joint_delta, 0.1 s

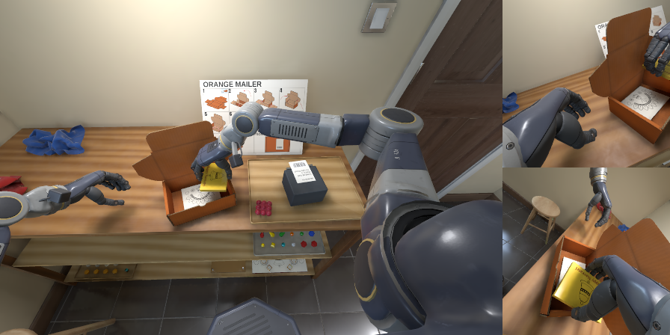R joints 39 85 -93 90 96 -53 -22, 509 -60 928, 2 -3 -100, 37 93 -2, 75, tips 14 2 125, 21 92 126, 4 92 125, -12 92 122, -28 89 109. L joints 64 55 -72 88 81 -59 -5, 550 215 918, 1 -44 -90, -93 33 -17, 33, tips 15 -23 124, 21 -70 125, 4 -70 126, -12 -71 122, -27 -73 109. Torso joints 555. Base. Head -21 49. Camera 107 -28 1413, 61 -24 -75, -36 -93 0

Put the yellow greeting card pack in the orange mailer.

R420471534405575438327485t500519500i500492500m501493499r500497500l500500500 L500500500500501500500499t500500500i500500500m500500500r500500500l501501500 B500500500
